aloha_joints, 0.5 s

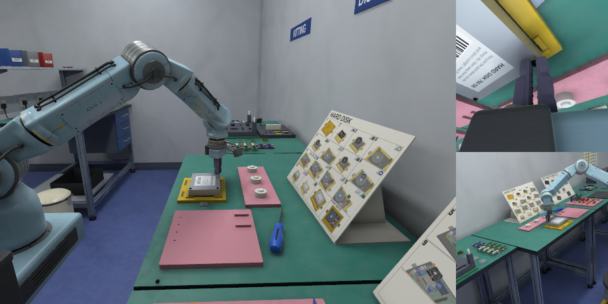R joints 68 53 26 80 -42 61 -115, 422 -488 872, 0 0 -100, 89 -46 0, 5. Torso joints 505. Base. Camera -508 -496 1219, 96 -3 -29, -3 -100 0
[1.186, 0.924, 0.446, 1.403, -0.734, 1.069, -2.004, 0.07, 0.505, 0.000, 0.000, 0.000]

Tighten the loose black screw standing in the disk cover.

[1.037, 0.892, 0.190, 1.394, -0.469, 1.033, -1.037, 0.00, 0.505, 0.000, 0.000, 0.000]
